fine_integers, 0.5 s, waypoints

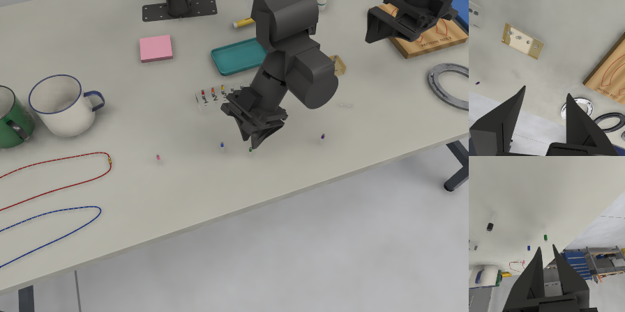R 539 -187 55, 31 -48 -82, 84 55 0, 22. L 366 108 128, 6 0 -100, -44 90 -3, 75. Camera 895 -267 607, -51 6 -86, 15 99 -1
53947,-18703,5497,12276,22699,-3869,2193,36580,10773,12780,-7021,30026,-265,7500

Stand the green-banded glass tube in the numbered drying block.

54041,-18620,4200,12393,22597,-3982,1594,36579,10761,12755,-7021,30026,-264,7500
